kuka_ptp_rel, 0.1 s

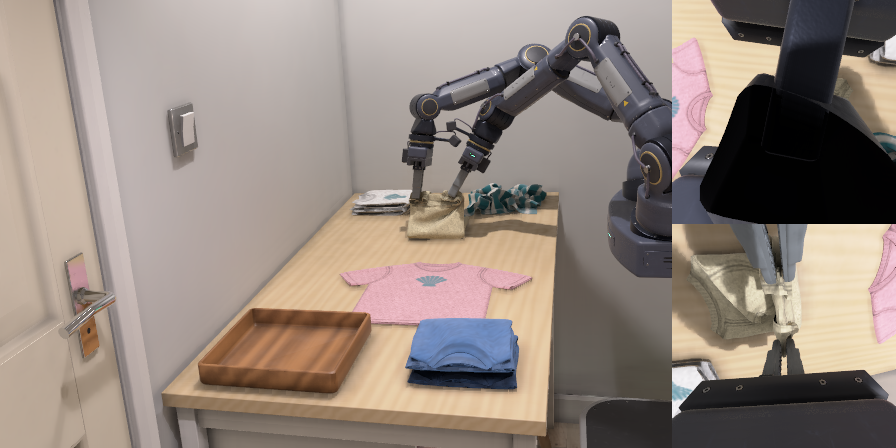R joints 2 61 29 57 -39 66 -153, 649 -79 110, 11 19 -98, -1 98 19, 7. L joints -59 64 -31 80 -24 41 57, 553 -78 115, 49 19 -85, 5 -98 -19, 7. Torso joints 482. Base. Camera 265 1873 634, 29 -92 -28, -96 -27 -8

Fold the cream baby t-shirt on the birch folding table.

R: PTP_REL {A1 1.74, A2 -0.26, A3 0.45, A4 1.01, A5 0.38, A6 -1.18, A7 -1.08}
R: GRIP(6.2)
L: PTP_REL {A1 -0.32, A2 1.85, A3 0.19, A4 -2.25, A5 0.22, A6 1.79, A7 0.51}
L: GRIP(5.0)
